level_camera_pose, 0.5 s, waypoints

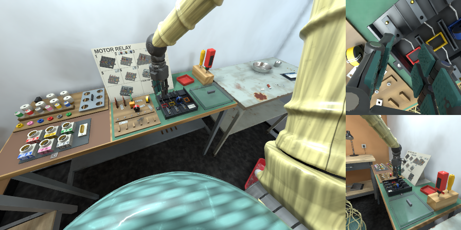R -66 391 537, 1 100 1, 85 0 -53, 36. Camera 482, 0 74 67, 100 0 0
R483598384501600501585500447036

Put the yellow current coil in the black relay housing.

R463600386499600500600501500036
